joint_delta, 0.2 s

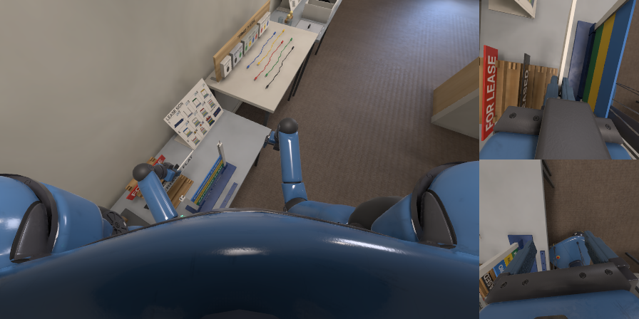R joints -2 7 104 1 -103 -157, 502 -198 305, 14 2 -99, -35 -93 -7, 94. L joints 32 -11 111 21 -88 -61, 401 318 250, 35 -21 -91, -51 -86 0, 9. Torso joints 835. Base. Camera 91 -2 1039, 43 -1 -90, -3 -100 0

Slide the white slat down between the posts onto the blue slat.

L418481594492456599491 B500500500
